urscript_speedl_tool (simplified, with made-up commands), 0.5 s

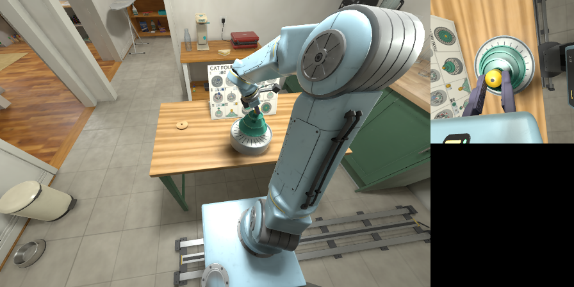R 186 413 492, 50 87 6, 13 0 -99, 26. Base. Camera 1491, 0 80 60, 100 0 0

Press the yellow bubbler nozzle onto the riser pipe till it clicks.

speedl(in_tool([-0.002, 0.000, 0.004, 0.00, 0.00, 0.00]), a=5)
rq_move(127)
set_base([0.000, 0.000, 0.000])
